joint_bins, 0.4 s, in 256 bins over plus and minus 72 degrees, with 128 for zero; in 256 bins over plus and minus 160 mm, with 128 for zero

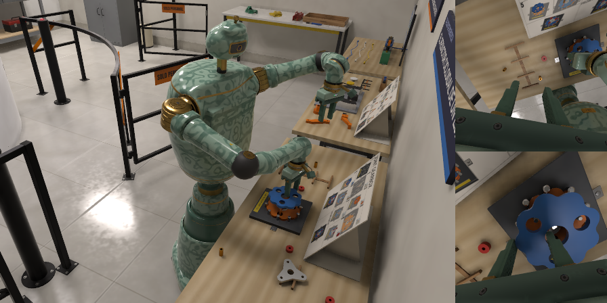R joints 82 3 -96 89 -134 100 62, 399 54 86, 1 0 -100, -9 -100 0, 50. L joints 118 54 -90 114 -115 127 -2, 399 246 350, 0 0 -100, -31 -95 0, 41. Torso joints 382. Base. Camera 877 -963 968, -53 65 -54, 76 65 4

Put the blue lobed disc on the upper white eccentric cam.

123 127 125 124 126 123 128 94 128 128 128 128 128 128 128 94 128 128 128 128
